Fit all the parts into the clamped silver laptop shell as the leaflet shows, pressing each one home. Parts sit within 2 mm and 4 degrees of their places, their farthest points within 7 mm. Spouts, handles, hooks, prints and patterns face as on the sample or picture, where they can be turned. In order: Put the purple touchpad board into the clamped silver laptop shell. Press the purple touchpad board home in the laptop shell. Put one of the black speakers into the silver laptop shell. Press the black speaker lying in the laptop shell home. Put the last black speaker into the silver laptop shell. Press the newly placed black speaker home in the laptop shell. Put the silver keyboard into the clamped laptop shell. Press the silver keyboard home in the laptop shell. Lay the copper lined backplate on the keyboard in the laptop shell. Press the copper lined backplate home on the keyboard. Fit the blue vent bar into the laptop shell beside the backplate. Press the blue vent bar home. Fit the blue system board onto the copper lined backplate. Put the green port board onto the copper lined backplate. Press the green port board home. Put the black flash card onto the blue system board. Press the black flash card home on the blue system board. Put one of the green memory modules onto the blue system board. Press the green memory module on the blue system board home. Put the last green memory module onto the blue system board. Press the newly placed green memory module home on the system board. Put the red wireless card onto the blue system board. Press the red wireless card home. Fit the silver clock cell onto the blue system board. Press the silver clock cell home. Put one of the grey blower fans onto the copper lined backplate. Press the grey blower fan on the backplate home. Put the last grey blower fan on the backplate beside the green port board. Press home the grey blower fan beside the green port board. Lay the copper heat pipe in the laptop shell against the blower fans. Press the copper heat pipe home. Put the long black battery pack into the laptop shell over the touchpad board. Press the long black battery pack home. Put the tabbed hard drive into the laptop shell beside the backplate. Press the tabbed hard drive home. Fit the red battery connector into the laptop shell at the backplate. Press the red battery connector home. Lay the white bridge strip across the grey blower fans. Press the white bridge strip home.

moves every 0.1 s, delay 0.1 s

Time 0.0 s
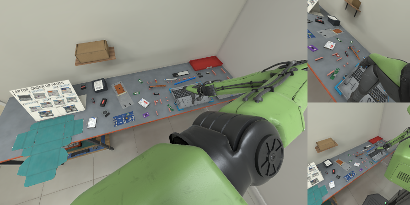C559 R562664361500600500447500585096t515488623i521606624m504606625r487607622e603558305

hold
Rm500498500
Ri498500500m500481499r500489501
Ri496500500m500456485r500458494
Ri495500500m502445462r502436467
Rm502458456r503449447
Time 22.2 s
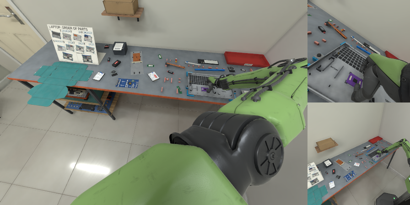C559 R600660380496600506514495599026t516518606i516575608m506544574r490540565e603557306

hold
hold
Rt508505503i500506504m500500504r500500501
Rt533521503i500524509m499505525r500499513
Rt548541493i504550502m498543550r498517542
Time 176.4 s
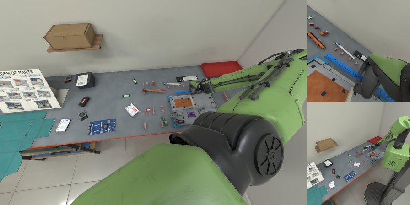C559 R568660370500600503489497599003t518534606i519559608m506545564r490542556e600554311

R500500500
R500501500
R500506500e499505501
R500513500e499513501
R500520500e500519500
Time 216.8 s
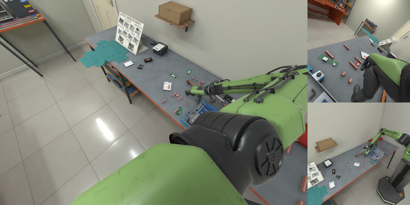C559 R568665359497600505418495557031t516515607i516578608m506543574r490540566e604560303

hold
hold
hold
hold
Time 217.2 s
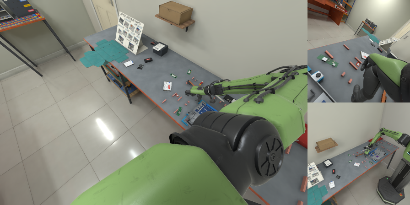C559 R569665358497600505418495557031t516515607i516578608m506543574r490540566e604560303

hold
R491500497499502500500t501508499i501493500
R483500494498504500500t501512499i501488500
R476500491497507500500i501489500
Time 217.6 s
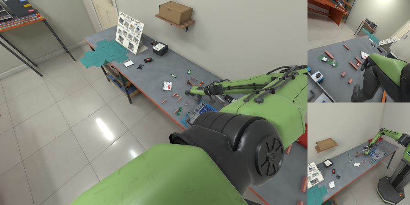C559 R566665358497600504419495558025t516519607i516575608m506543574r490540566e604560303

R473500490497509500500t500500499i500498499
R474499490497511500500t500506498i501494497m500500498r500500498
R477499490498511500500t501500500i500498500m500501500r500499500
R481499491499512500500t501501501m500500501r500500501
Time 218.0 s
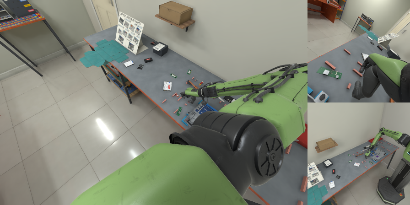C559 R556665354498600500427498569013t517527605i518566606m506543573r490540565e604560304

R484498492500513500500t500499501i500499501m500500501r500500501
R487497494501514500500t500508498i501491497m500500498r500501498
R489497495501515500500t500502500i500500501m500501500r500500499
R491497495502515500500m500500501r500500501
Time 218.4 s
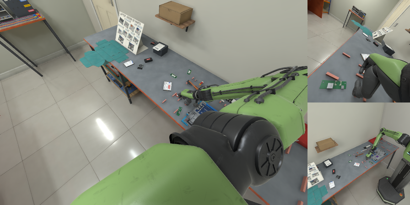C559 R551664351498600501439498579010t517528606i518563607m506543574r490540566e605561302

R493496495502515500500r500500501
R494496495502515500500i500502500r500500501
R496495495502516500500
R497495495502516500500
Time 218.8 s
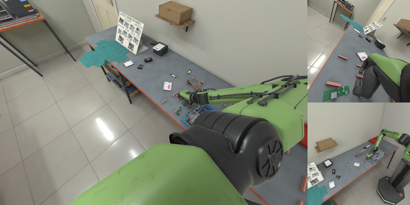C559 R548662349498600504460495592011t517529606i518565608m506543574r490540566e607568295

R498495495502516500500
R499495494502517501500
R500495494501517501500
R501495493501517500500
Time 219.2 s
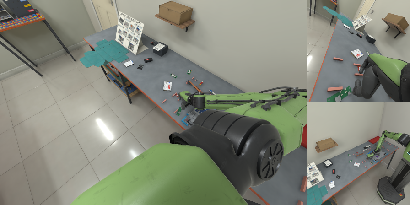C559 R547660347499600507483493598011t517529606i518565608m506543574r490540566e608575289

R501495492501517500500
R501495490500517500500
R501495489500517500500
R501496488499518500500
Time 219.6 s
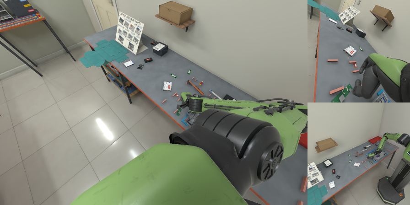C559 R548658343501600508507492599011t517529606i518565608m506543574r490540566e606584282

R500496487499518501500
R499496485498517501500
R499497485497516500500
R499498486497514500500
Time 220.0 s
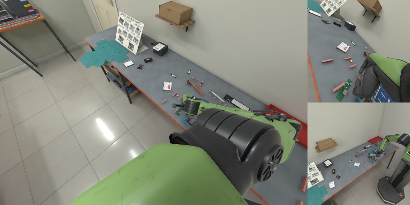C559 R548657338501600505532495595011t517529606i518565608m506543574r490540566e603594275

R498498489498510501500
R499499494499506500500
hold
hold
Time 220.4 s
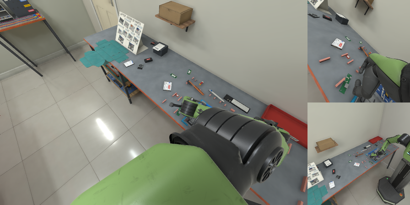C559 R547656334501600502544497590011t517529606i518565608m506543574r490540566e600599272

hold
R500502500
R500508500500500500500e500508500
R500517499e500517500
R499525499e500524499
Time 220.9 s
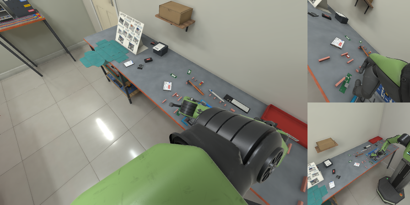C559 R548656334501600502544497590011t517529606i518565608m506543574r490540566e600600272

R499528500e499526498
R499529500e498526497
R499526499e499525499
R499521499e501522501
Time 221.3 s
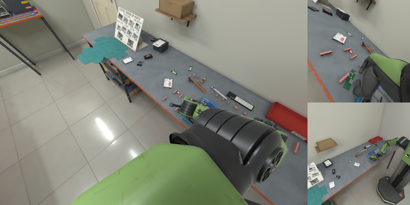C559 R547658334501600502544498590011t517529606i518565608m506543574r490540566e600601272

R499512500e502515503
hold
R500500500
hold
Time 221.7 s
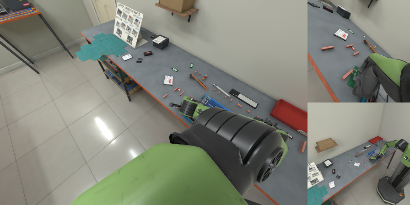C559 R547656334501600502544497590011t517529606i518565608m506543574r490540566e600599272

hold
R500500500
hold
R498499500
hold
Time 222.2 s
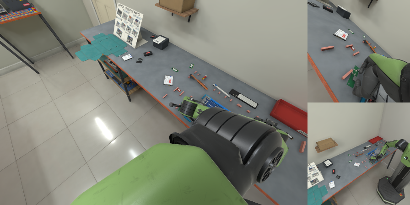C559 R547656334501600502544498590011t517529606i518565608m506543574r490540566e600599272

hold
hold
R500503500
R500508500e500507500
R499513500e500513500
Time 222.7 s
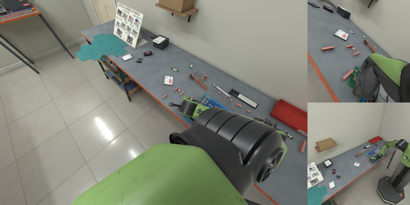C559 R547656334501600502544498590011t517529606i518565608m506543574r490540566e599600272

R499513499e500514500
hold
hold
R500500500
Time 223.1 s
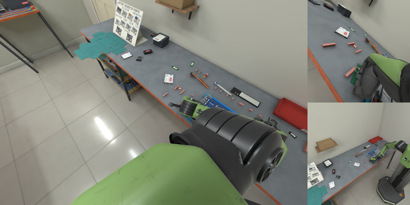C559 R547656334501600502544498590011t517529606i518565608m506543574r490540566e599600272

hold
hold
Rt500504500i500496500
Rt500505500i500495500
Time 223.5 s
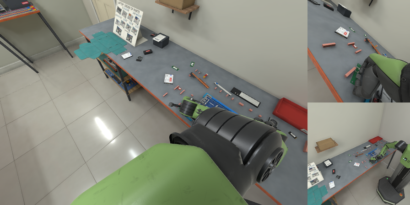C559 R547656334501600502544498590010t517529606i518565608m506543574r490540566e599600272

Ri500495500
Ri501495500
Ri501495500
Rt500497500i500499500
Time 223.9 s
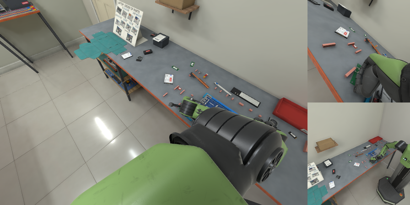C559 R547656334501600502544498590003t517533607i518559608m506543574r490540566e599600272

Rt500501498i500498498m500500499r500500499
Ri500498498m500500497r500500497
hold
Rt501503499i501495498m500500497r500500497
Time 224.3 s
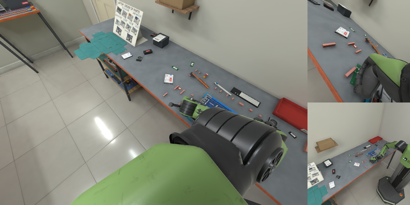C559 R547656334501600502544498590004t517533606i518559608m506543573r490540564e599600272

Rt501504499m500500497r500500497
Ri501494497m500500497
Rt500505498i501493497m500500497r500500497
R500499500t500506497i501492496m500500497
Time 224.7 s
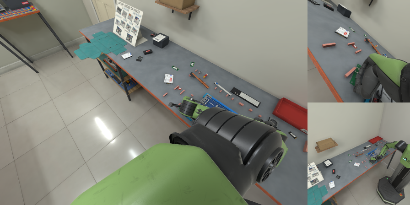C559 R547656334501600502544498590003t518533606i518559608m506543569r490540561e599600272

R500495500t500507497m500500497r500501497e500494500
R500487500i502491496m500500497e500486500
R500479500e501479501
R500473500m500501498r500501498e502475502
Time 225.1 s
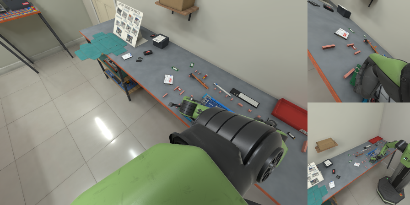C559 R547655334501600502544498590003t518533607i519558608m506543565r490541558e600599272

R500473501e501474502
R500474501e501474502
R500478501e500477500
R500485500e499482498
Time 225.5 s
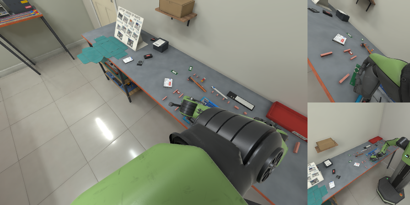C559 R547655334501600503544497590004t518533607i519558609m506544564r490542556e600599273

Re499491498
hold
hold
hold
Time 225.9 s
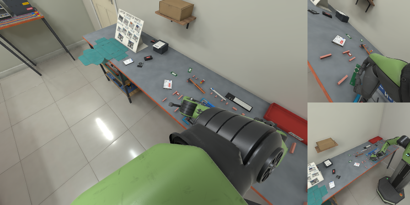C559 R547656334501600502544498590004t518533607i519558609m506544564r490542556e599600272

hold
B501500497
B505500485
B511500466
R501500500 B516499449
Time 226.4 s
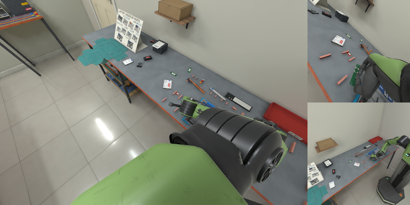C559 R547656334501600502544497590004t518533607i519558609m506544564r490542556e600600272

B519499441
B518499443
B515499454
B509500470
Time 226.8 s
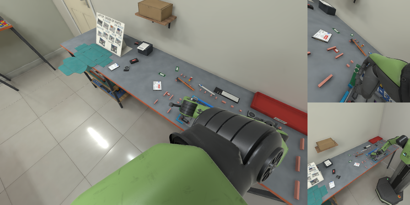C559 R547656334501600502544498590004t518533607i519558609m506544564r490542556e600599271

B504500486
R499499500 B500500489
B498500478
R500500500 B497500461
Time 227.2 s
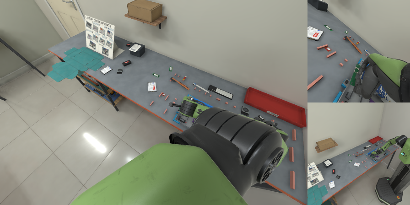C559 R547656334501600502544497590004t518533607i519558609m506544564r490542556e600600271

B496500447
B495500437
R501500499 B495500429
B495500424
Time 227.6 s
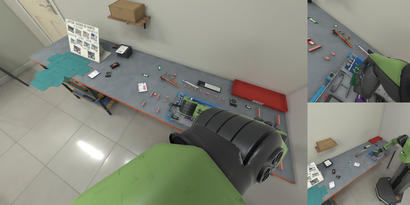C559 R547656334501600502544498590004t518533607i519558609m506544564r490542556e601599269

B495500420
R500499500 B494500420
B494500421
B494500427
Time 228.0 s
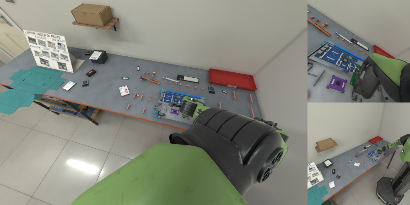C559 R547656334501600502544497590004t518533607i519558609m506544564r490542556e600599272

B495500433
B496500444
Rt501508496m500501499r500501499 B497500456
R499500501 B498500470
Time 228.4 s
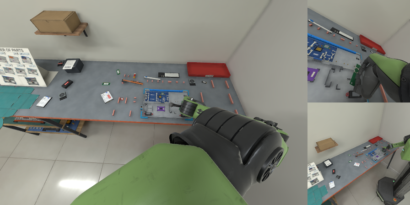C559 R547656334501600502544497590004t518533607i519558609m506545564r490542556e601599271

B499500484
R498500501
hold
hold
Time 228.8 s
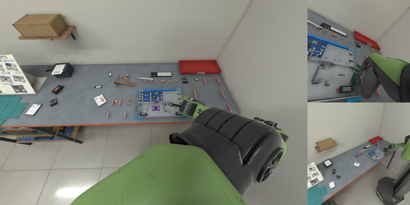C559 R547656334501600502544497590004t518533607i519558609m506545563r490543555e600599272

hold
hold
R503499501501497500500
R505498503502494499500
